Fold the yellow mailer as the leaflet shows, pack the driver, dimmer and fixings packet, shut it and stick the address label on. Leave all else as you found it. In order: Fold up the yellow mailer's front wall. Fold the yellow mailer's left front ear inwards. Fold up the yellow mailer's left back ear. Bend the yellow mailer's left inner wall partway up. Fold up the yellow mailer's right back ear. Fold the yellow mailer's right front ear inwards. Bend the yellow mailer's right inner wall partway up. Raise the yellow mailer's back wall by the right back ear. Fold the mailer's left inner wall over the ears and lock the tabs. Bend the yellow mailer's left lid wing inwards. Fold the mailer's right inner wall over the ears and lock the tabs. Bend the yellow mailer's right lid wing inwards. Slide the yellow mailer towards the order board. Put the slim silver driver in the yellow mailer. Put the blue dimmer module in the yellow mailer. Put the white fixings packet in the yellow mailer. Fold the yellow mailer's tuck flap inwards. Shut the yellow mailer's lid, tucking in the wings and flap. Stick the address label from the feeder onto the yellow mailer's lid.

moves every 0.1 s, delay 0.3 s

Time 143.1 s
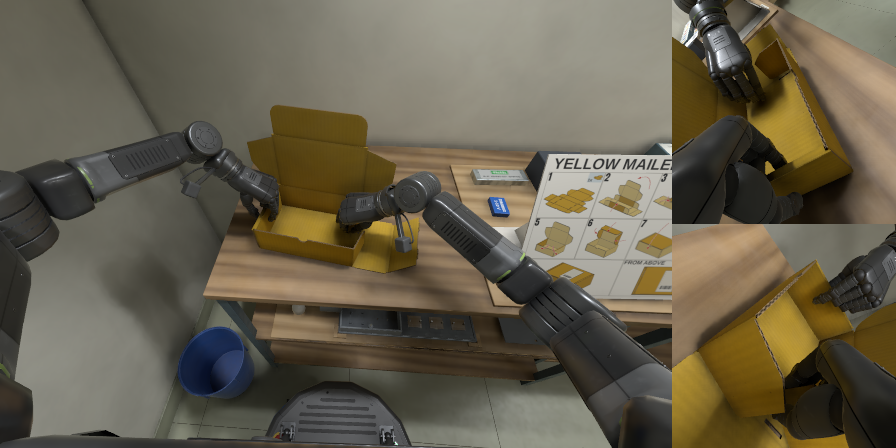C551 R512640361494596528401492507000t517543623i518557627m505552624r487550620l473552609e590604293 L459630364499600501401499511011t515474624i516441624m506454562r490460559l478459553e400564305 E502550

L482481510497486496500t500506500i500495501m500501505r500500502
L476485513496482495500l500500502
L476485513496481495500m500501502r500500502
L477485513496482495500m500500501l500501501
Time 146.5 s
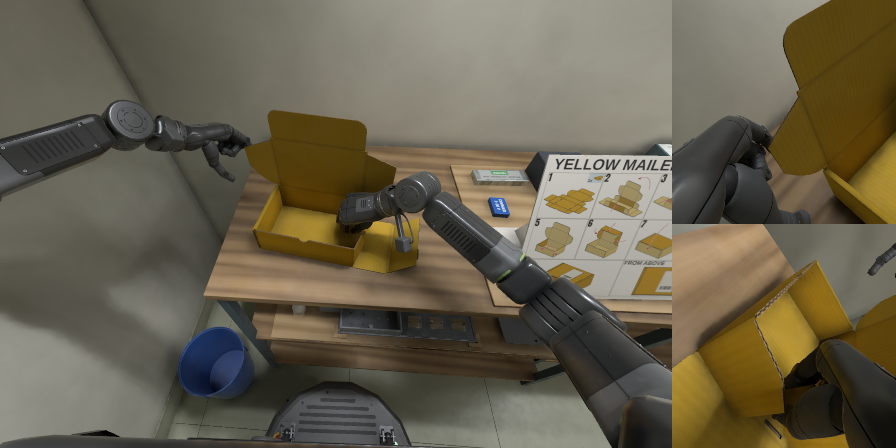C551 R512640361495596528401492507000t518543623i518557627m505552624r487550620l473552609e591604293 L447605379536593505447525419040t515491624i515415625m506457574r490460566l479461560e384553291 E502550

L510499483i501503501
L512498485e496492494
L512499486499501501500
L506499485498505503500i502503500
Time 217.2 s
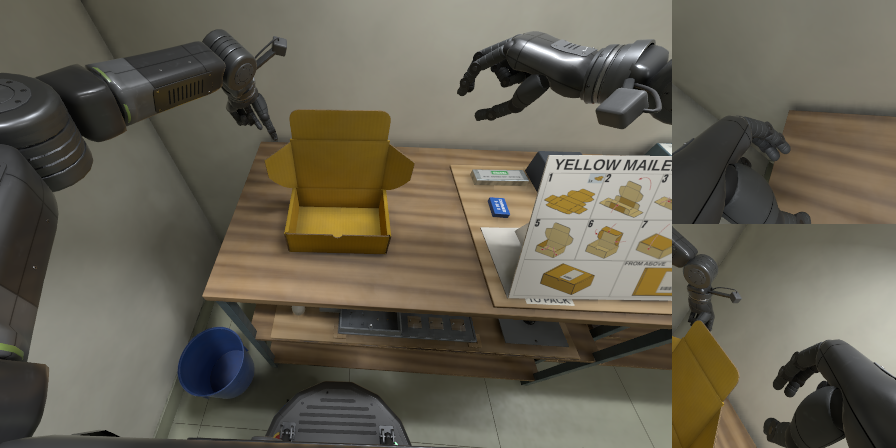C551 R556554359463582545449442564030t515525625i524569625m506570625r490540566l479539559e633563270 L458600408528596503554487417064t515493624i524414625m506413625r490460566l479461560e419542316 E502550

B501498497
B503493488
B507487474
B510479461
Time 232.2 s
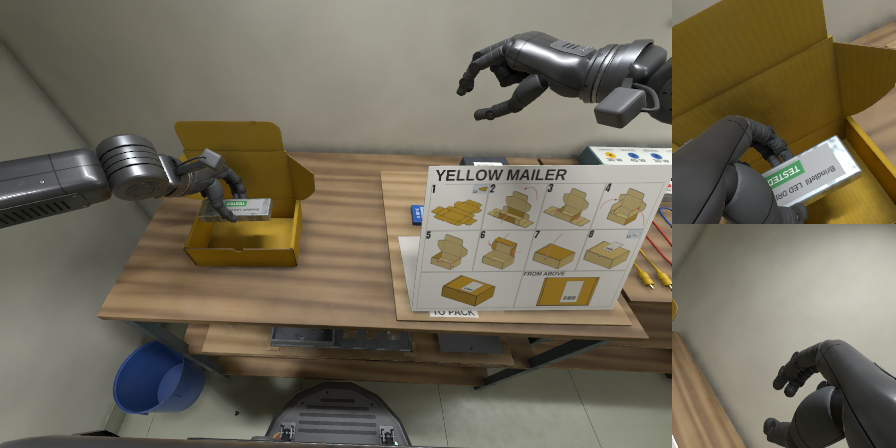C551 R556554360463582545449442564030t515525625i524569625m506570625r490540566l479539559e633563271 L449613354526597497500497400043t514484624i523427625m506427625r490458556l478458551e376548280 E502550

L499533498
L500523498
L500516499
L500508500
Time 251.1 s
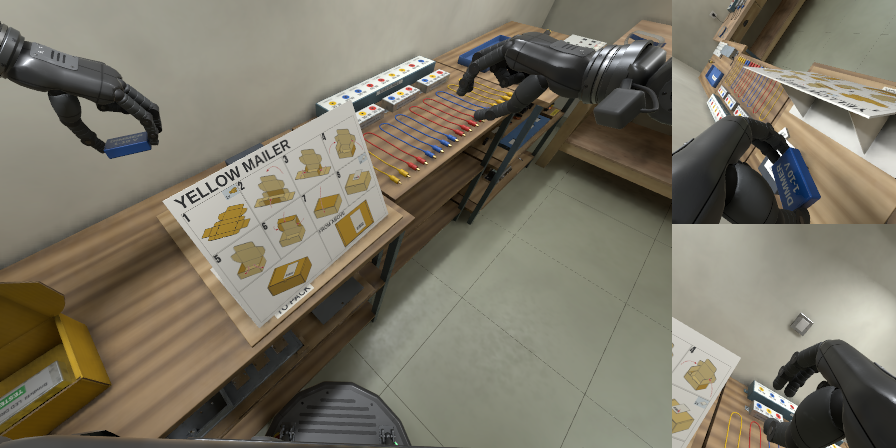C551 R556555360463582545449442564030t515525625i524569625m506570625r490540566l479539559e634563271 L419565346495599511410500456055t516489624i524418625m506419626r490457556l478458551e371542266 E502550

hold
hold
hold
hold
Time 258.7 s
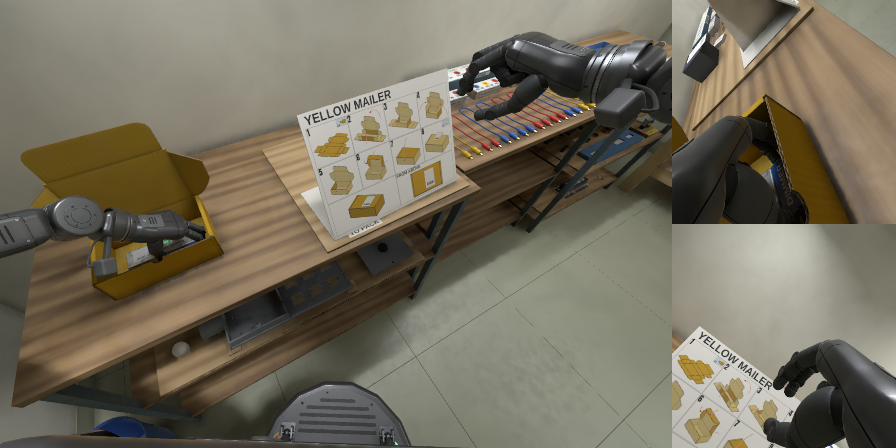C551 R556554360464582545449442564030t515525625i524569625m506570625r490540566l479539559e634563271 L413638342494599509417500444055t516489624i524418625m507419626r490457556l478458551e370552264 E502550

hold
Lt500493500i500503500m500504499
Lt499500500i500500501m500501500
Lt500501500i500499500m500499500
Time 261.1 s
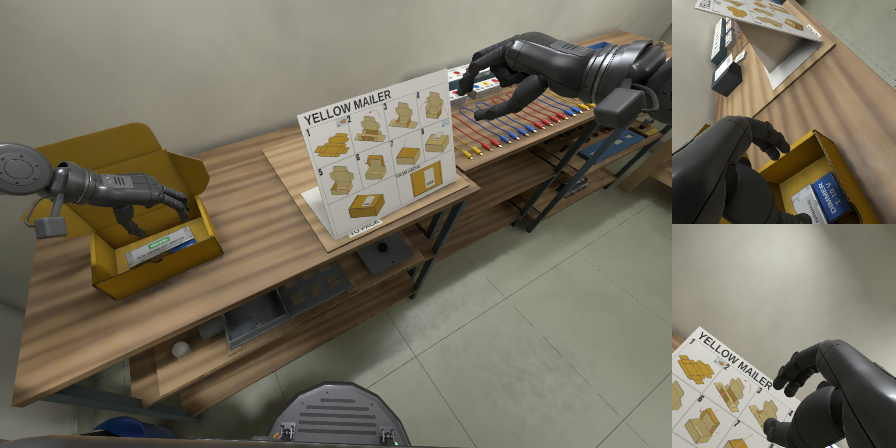C551 R556554360463582545449442564030t515525625i524569625m506570625r490540566l479539559e634563271 L413609341494599510418501443066t515494624i524413625m507413626r490460566l478461559e367549254 E502550

hold
B501497503
B502490509
B504483517
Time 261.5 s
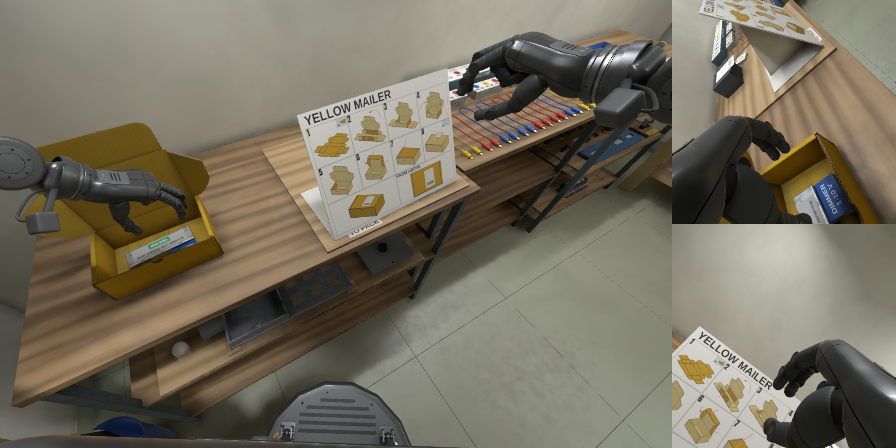C551 R556554360464582545449442564030t515525625i524569625m506570625r490540566l479539559e634563271 L414608341494599509418500443066t515494624i524413625m507413626r490460566l478461559e367549254 E502550

B506476523
B508469529
B510463535
B512458541
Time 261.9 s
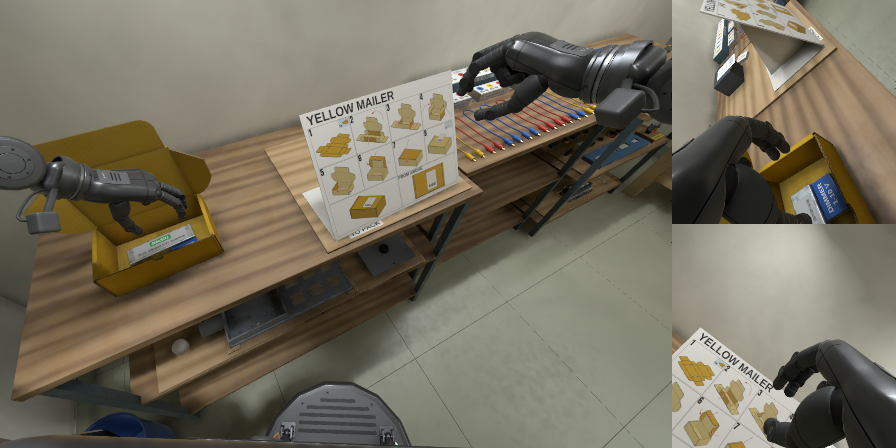C551 R556554360464582545449442564030t515525625i524569625m506570625r490540566l479539559e636563272 L414608341495599509418501443066t515494624i524413625m507413626r490460566l478461559e370549253 E502550

B514452547
B515448550
B517444555
B518440558
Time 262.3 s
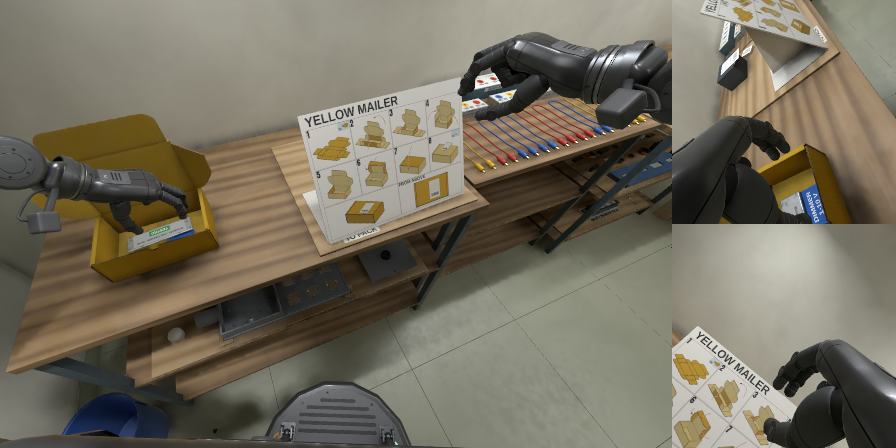C551 R557554360464582545449442564030t515525625i524569625m506570625r490540566l479539559e634563271 L414608341494599509417501444066t515494624i524413625m507413626r490460566l478461559e368549255 E502550

B519437562
B520434564
B521432567
B520432566
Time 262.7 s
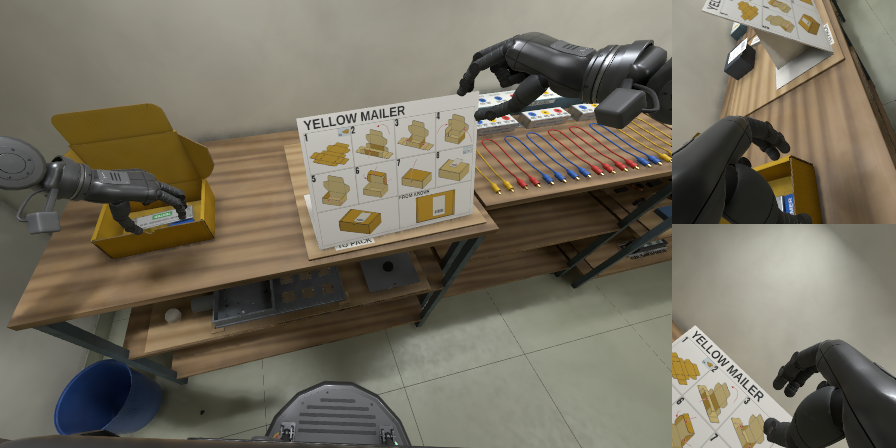C551 R556554360464582545449442564030t515525625i524569625m506570625r490540566l479539559e634563271 L414608341494599509417501444066t515494624i524413625m507413626r490460566l478461559e368549255 E502550

B520432567
B521432567
B521433566
B520433564
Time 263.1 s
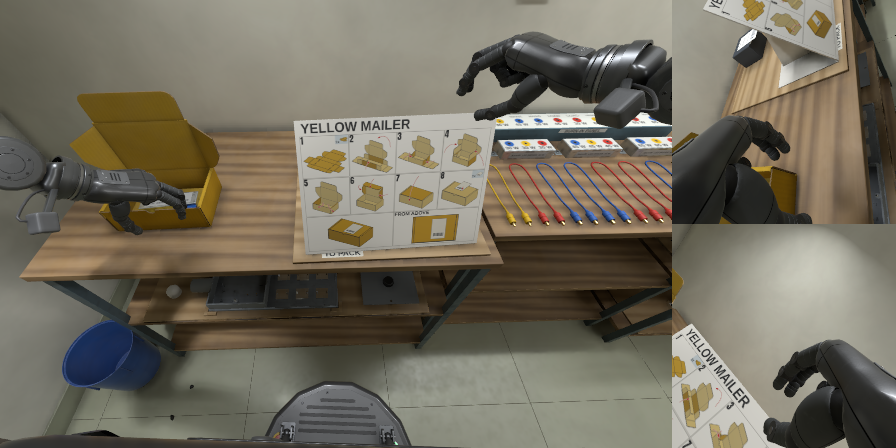C551 R556554360463582545449442564030t515525625i524569625m506570625r490540566l479539559e633563271 L414608341494599509418500443066t515494624i524413625m507413626r490460566l478461559e367549254 E502550

L500500501 B519436562
B518440559
B517444555
B515447551
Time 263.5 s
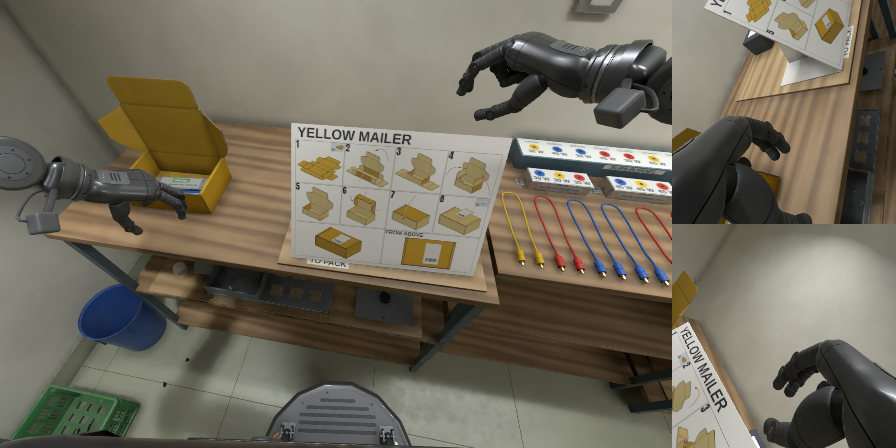C551 R556554360464582545449442564030t515525625i524569625m506570625r490540566l479539559e634563271 L414608341494599509418501443066t515494624i524413625m507413626r490460566l478461559e367549254 E502550

B514452547
B512457542
B510463536
B508469530
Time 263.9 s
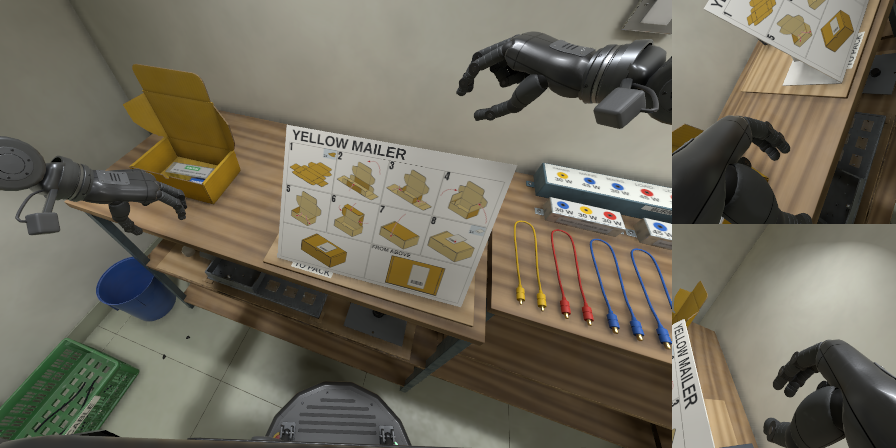C551 R556554360463582545449442564030t515525625i524569625m506570625r490540566l479539559e633563271 L413608341494599509418500443066t515494624i524413625m507413626r490460566l478461559e367549254 E502550

B506476523
B504482517
B503489510
hold
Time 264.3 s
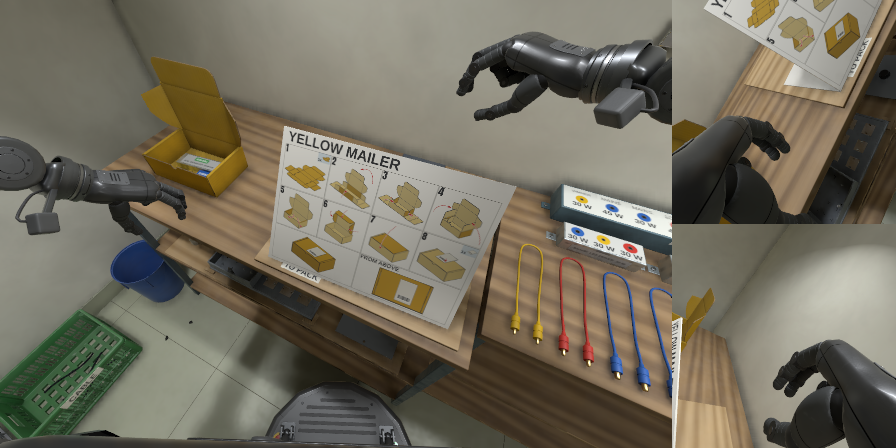C551 R556555360463582545449442564030t515525625i524569625m506570625r490540566l479539559e633563271 L413608341494599509417500444066t515494624i524413625m507413626r490460566l478461559e366549254 E502550

hold
hold
hold
hold
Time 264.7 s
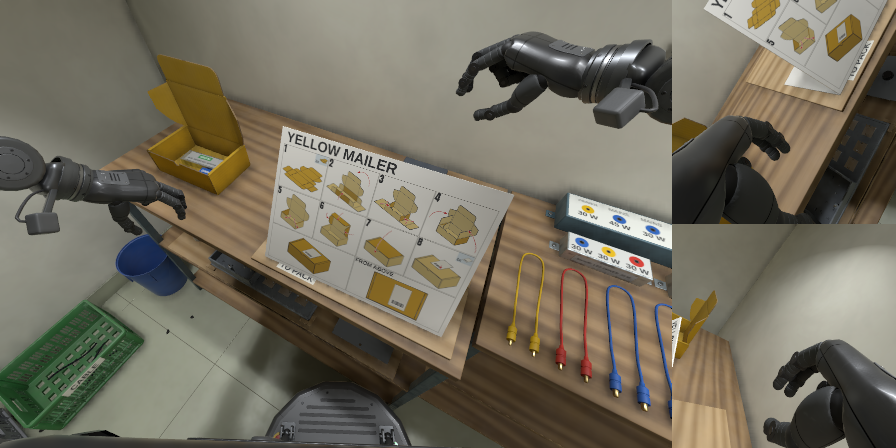C551 R556555360463582545449442564030t515525625i524569625m506570625r490540566l479539559e633563271 L413608341494599509418500443066t515494624i524413625m507413626r490460566l478461559e366549254 E502550

hold
hold
hold
hold
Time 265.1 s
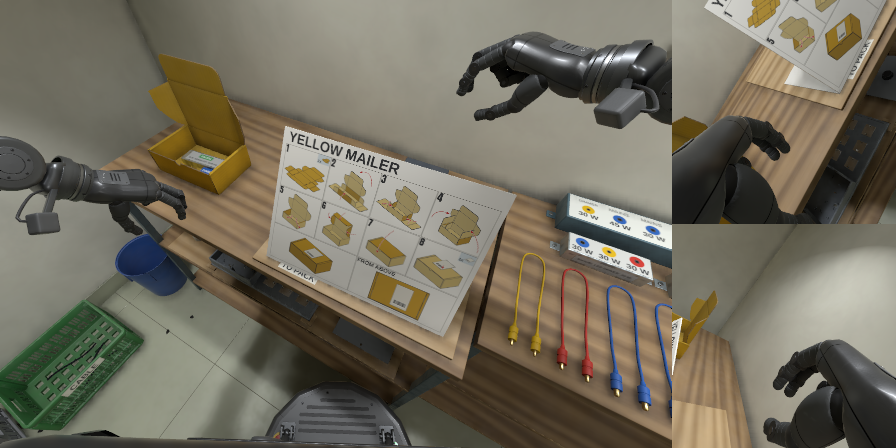C551 R556554360464582545449442564030t515525625i524569625m506570625r490540566l479539559e634563271 L414608341494599509417500444066t515494624i524413625m507413626r490460566l478461559e368549254 E502550

R504511501499493497500t500497500i500503500m500502500
R509523503498486494500t500491500i500509500m500508500
R511530505497481492500t500486500i500514500m500513500
R511530505497481492500t500483500i500516500m500517500
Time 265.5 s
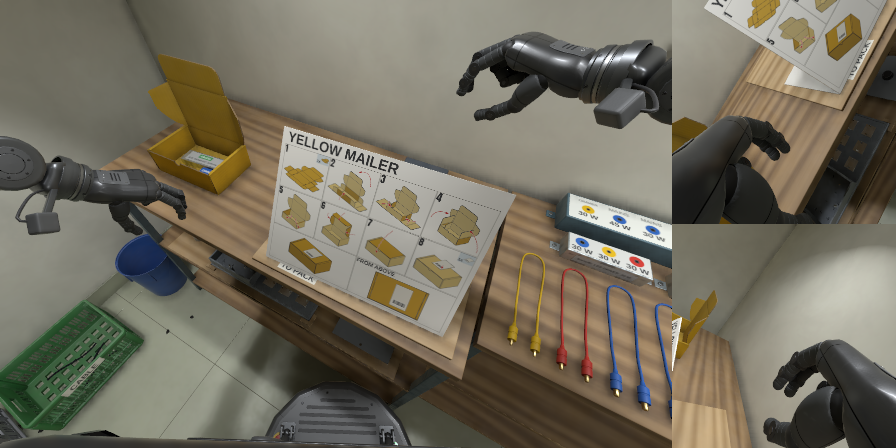C551 R556554360464582545449442564030t515525625i524569625m506570625r490540566l479539559e634563271 L414608341494599509417500444066t515494624i524413625m507413626r490460566l478461559e367549254 E502550

R510530504498481492500t500483500i500517500m500517500
R509530503499481491500t500483499i500514500m500516500
R507530503500481491500i500510500
R507531503500481491500
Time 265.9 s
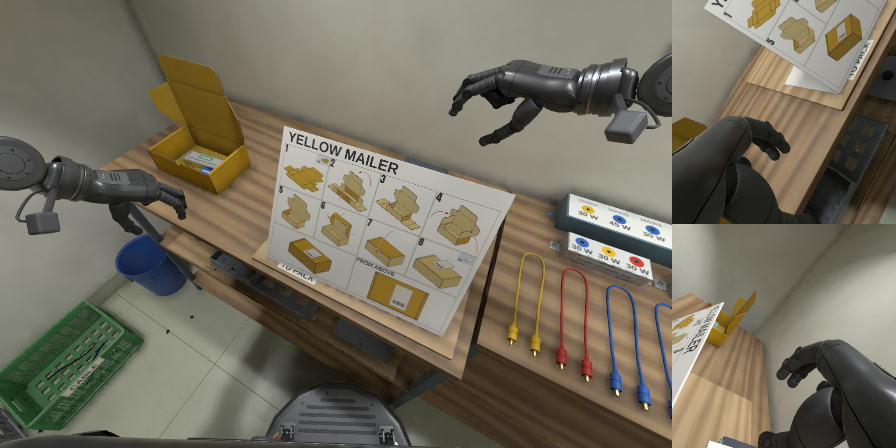C551 R560567361463587532428451550062t515508625i524586626m506586625r490540566l479539559e632566273 L414608341494599509417500444066t515494624i524413625m507413626r490460566l478461559e367549254 E502550

R507530502501482491500t500498500
R507530502501482491500
R507530502501482491500
R507531502502481491500
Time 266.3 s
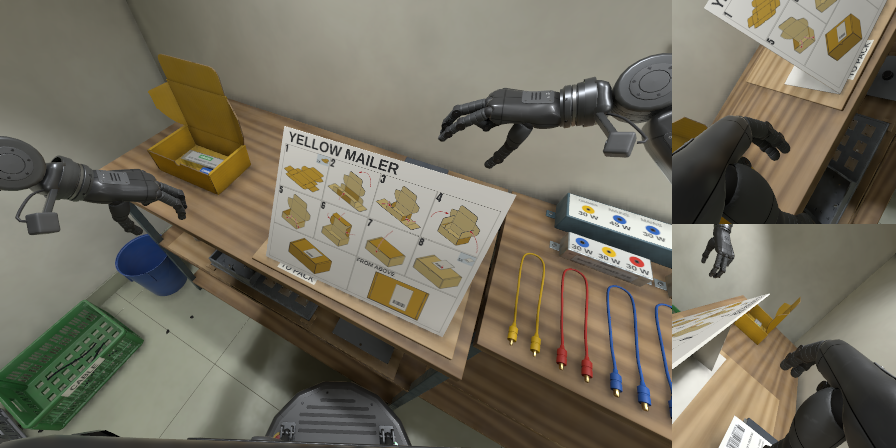C551 R563580362467592522412461529088t515495624i524598626m506598625r490540566l479539559e628571279 L414608341494599509417500443066t515494624i524413625m507413626r490460566l478461559e367549254 E502550

R507530502503481492500
R506530502503482492500
R507531502504482492500e488501514
R507530502505482492500
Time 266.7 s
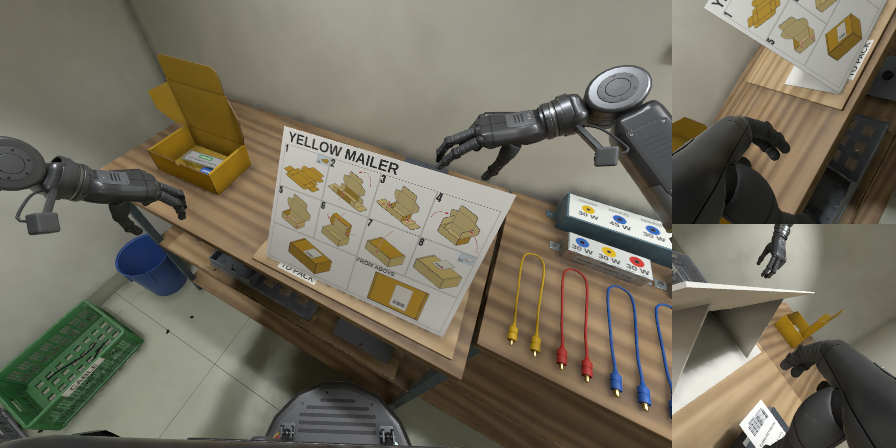C551 R566593363473595517404472504089t515494624i524598626m506598625r490540566l479539559e622574285 L414608341494599509417500443066t515494624i524413625m507413626r490460566l478461559e367549254 E502550

R508530501505481492500
R507530501505482493500
R509530502505482493500
R511530502506481493500
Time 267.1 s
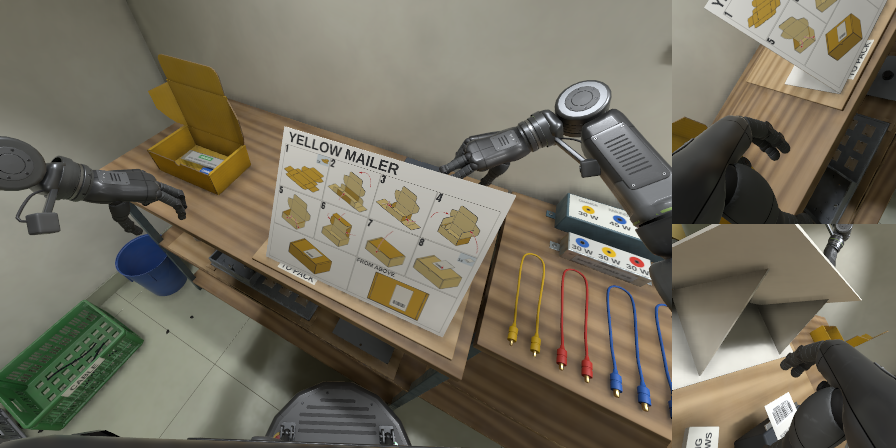C551 R569606364479596516404483477089t515494624i524598626m506598625r490540566l479539559e617575291 L414608341494599509418500443066t515494624i524413625m507413626r490460566l478461559e367549254 E502550

R511529502506481494500
R511527501506483495500
R508517501504489496500
hold
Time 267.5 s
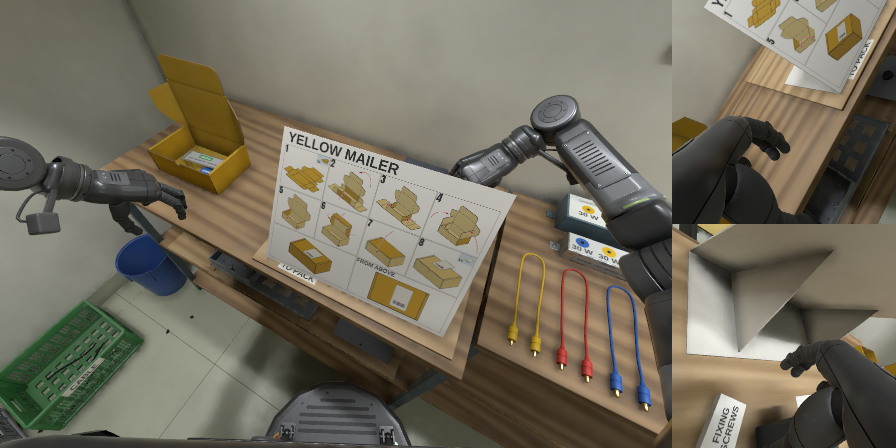C551 R573618365483597518412494452089t515494624i524598626m506598625r490540566l479539559e611577296 L414608341494599509417500443066t515494624i524413625m507413626r490460566l478461559e367549254 E502550

R501499499
R500499498500500500500
hold
R501508499
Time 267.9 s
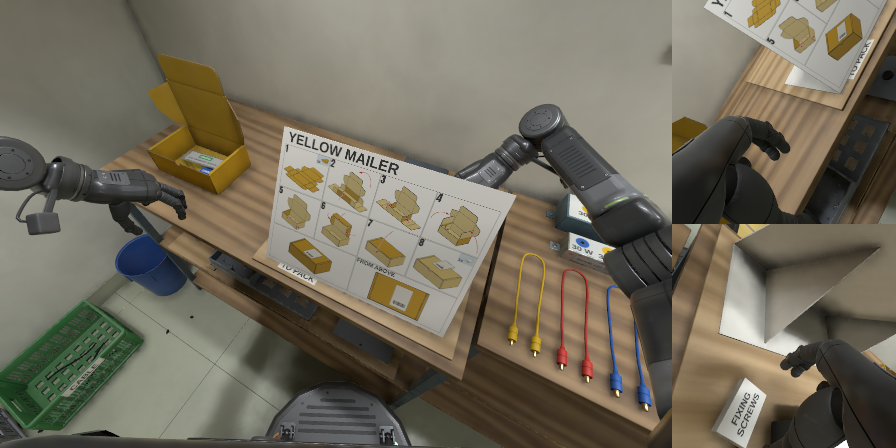C551 R575624366485597521419500441089t515494624i524598626m506598625r490540566l479539559e608577298 L414608341494599509417500444066t515494624i524413625m507413626r490460566l478461559e367549254 E502550

R502523499500499500500
R502530499500498500500
R501526499
R501519499
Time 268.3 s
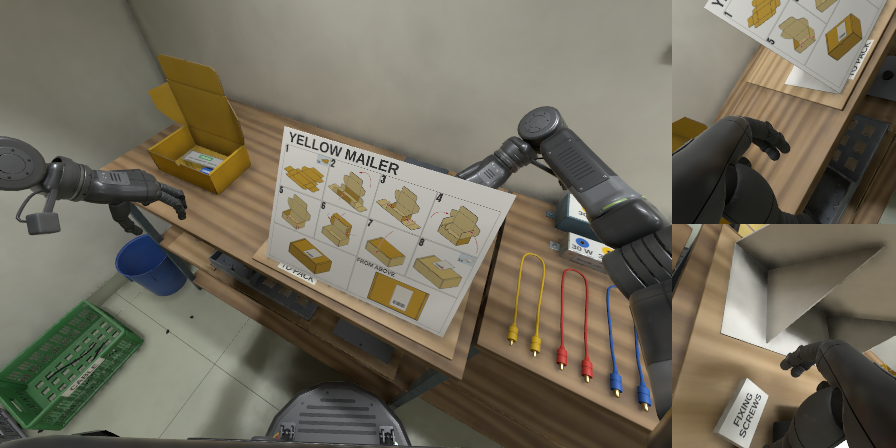C551 R576627365485597520419500441089t515494624i524598626m506598625r490540566l479539559e608578298 L414608341494599509417500443066t515494624i524413625m507413626r490460566l478461559e367549254 E502550

R500516499
R500511499
R501505499
hold
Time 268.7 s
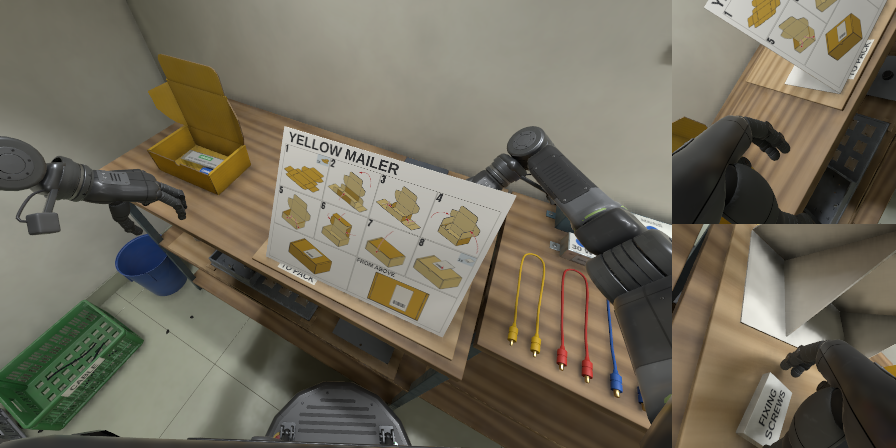C551 R576637365484597520420500439089t515494624i524598626m506598625r490540566l479539559e605582298 L414608341494599509417500444066t515494624i524413625m507413626r490460566l478461559e367549254 E502550

hold
Rt500505500i500495500m500495500
hold
Rt500505500i500495500m500495500
Rt500505500i500494500m500495500
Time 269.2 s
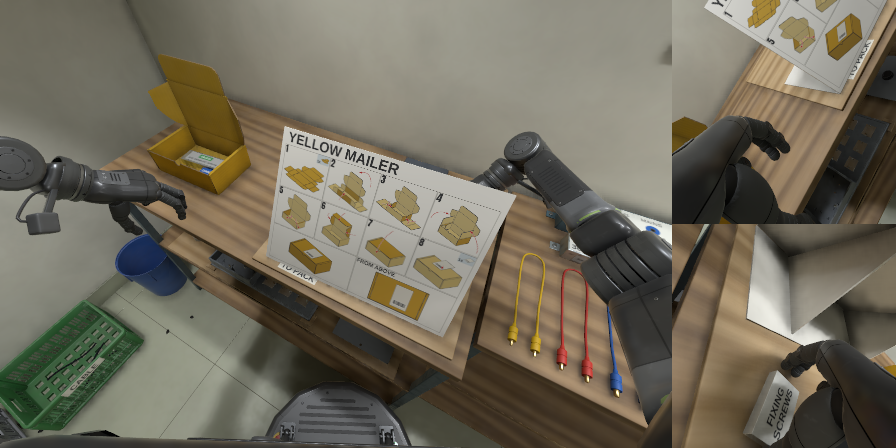C551 R576639365484597520420500439089t515494624i524599625m506598625r490540566l479539559e604583299 L414608341494599509417500443066t515494624i524413625m507413626r490460566l478461559e367549254 E502550

Rt500505500i500494500m500495500
Rt500505500i500493501m500495500
Rt500505500i500493501m500495500
Rt500505500i500493501m500495500
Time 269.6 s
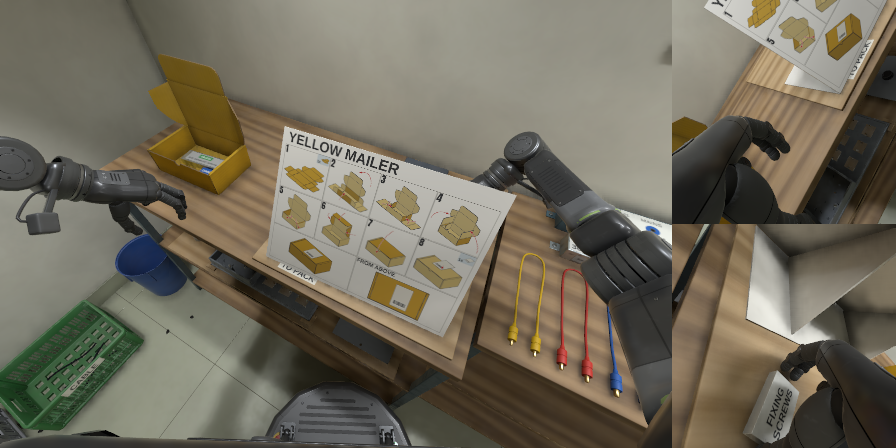C551 R576639365484597520421500439078t515501624i523596625m506592625r490540566l479539559e604583299 L414608341494599509417500443066t515494624i524413625m507413626r490460566l478461559e368549254 E502550

Rt499500500m500499500
Rt500499500
hold
hold
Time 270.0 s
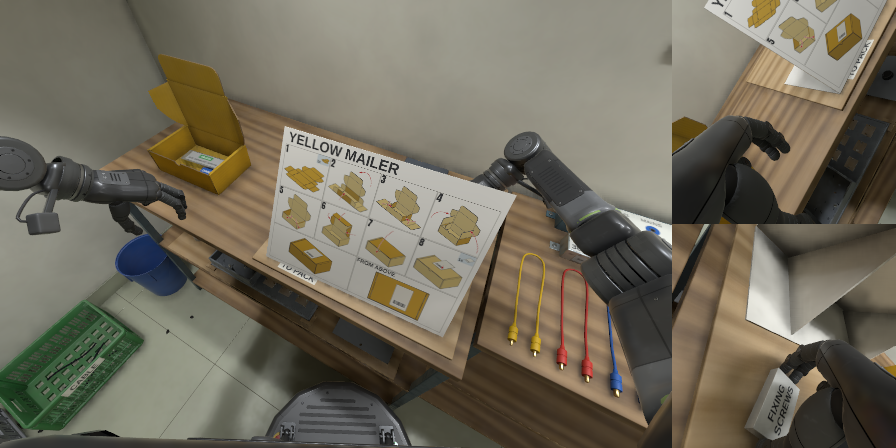C551 R576639365484597520421499439070t515505624i523593625m506587625r490540566l479539559e604583299 L414608341494599509417500443066t515494624i524413625m507413626r490460566l478461559e368549254 E502550

Ri501500500
Rt500506500i500498500m500497499r500500499
Rt500511500i500495500m500495499r500500497l500500498
Rt500514500i500492501m500493499l501500497
Rr500500497
Rt500512499i500491500m500490499r500500497l501501497
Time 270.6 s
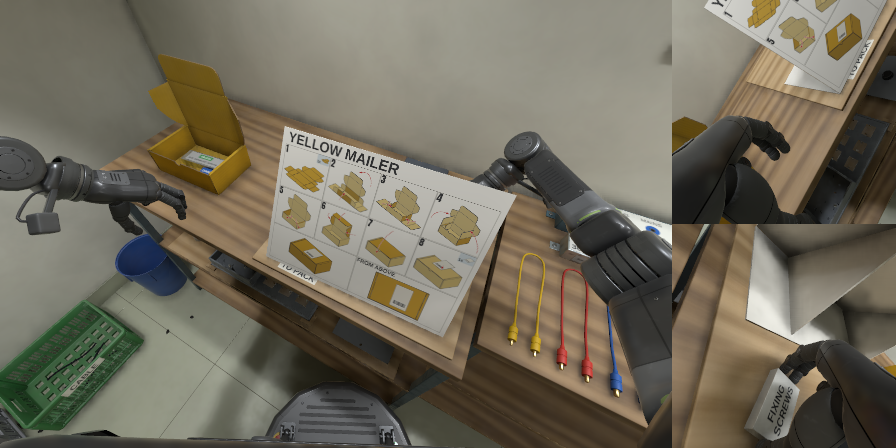C551 R576639365484597520420499439070t515504624i523593625m506587625r490540566l479539559e604583299 L414608341494599509417500444066t515494624i524413625m507413626r490460566l478461559e368549254 E502550

R501496500i500492500r500500497
R501486500m500489499r500500497l500500498e507493499
R501472500t499512500i500496500r500500497l500500498e510488499
R501460499e511484499
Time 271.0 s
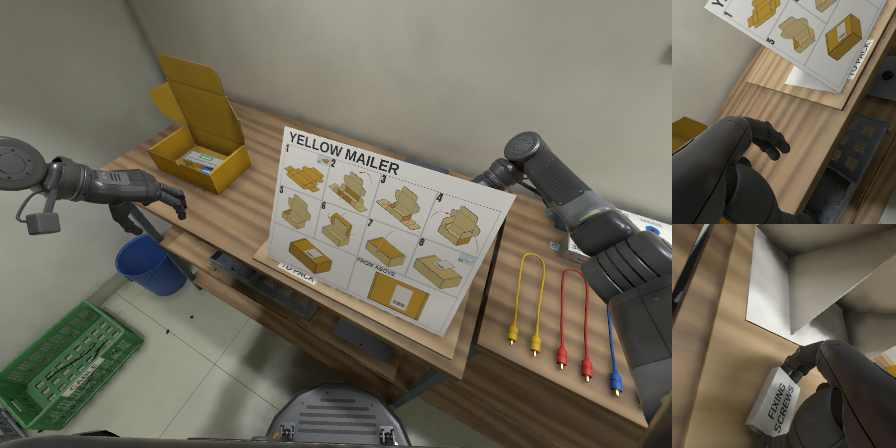C551 R576639365484597520421499439066t516508625i523590626m506588625r490540563l479539556e604583299 L414608341494599509417500444066t515494624i524413625m507413626r490460566l478461559e368549254 E502550

R500462499
R500478499t500514499i500498500m500492499r500501498l500501498
R500494499
hold
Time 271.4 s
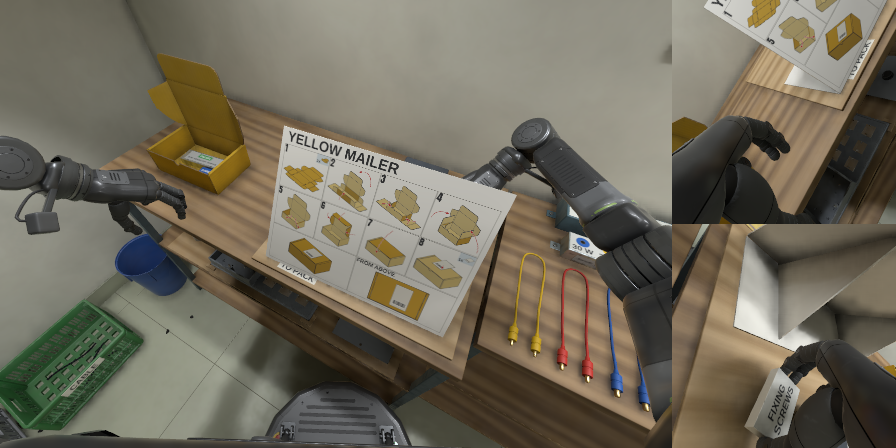C551 R576632365484597520420500439065t516507624i523587625m506586625r490540559l479540553e607578298 L414608340494599509417500444066t515494624i524413625m507413626r490460566l478461559e367549253 E502550

Rt500513500i500497501m500491499r500501499l500501499
hold
hold
R494478499500503500500i500496500r499502499
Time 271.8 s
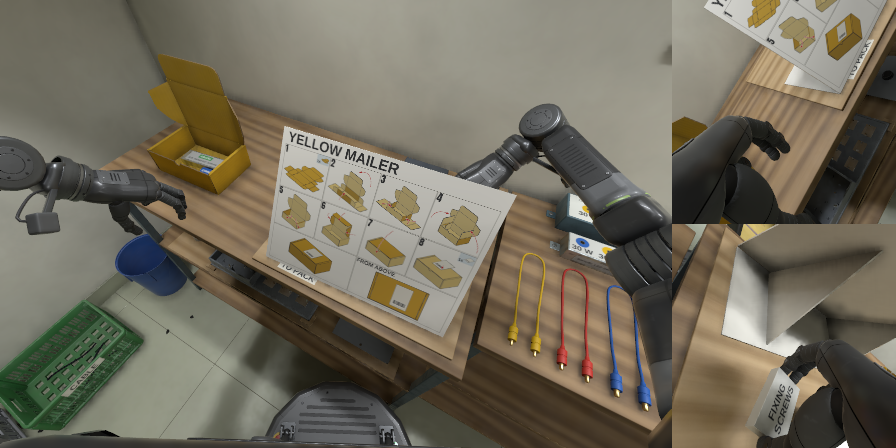C551 R576624365485597520420500439065t515508624i523588625m506587625r490541557l478541551e609577298 L414608341494599509418500443066t515494624i524413625m507413626r490460566l478461559e367549254 E502550

R488457499499506500500
R486444498499508499500
R485446497498509499500
R485445498498509500500
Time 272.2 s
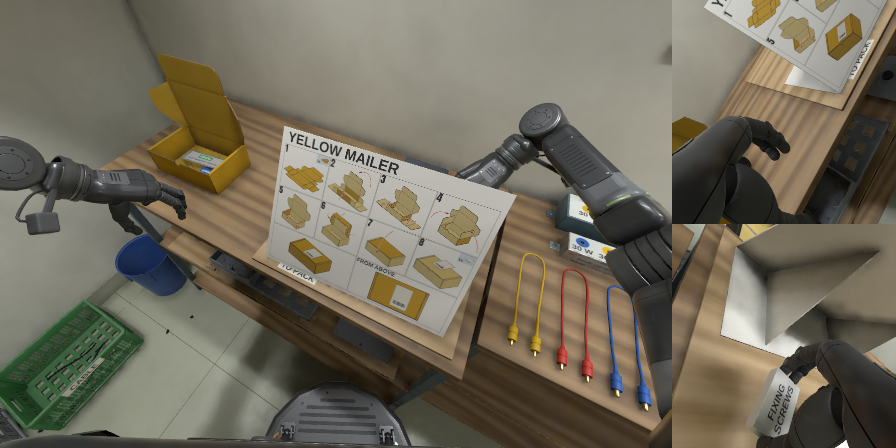C551 R575622365485597520420500440065t515507625i523588626m506587625r490542556l478542551e609576298 L414608341494599509417500444066t515494624i524413625m507413626r490460566l478461559e367549254 E502550

R485446498498509500500e501479506
R486445498498508499500e499477507
R486446498498508499500e497477507
R485445498499508500500e494476510
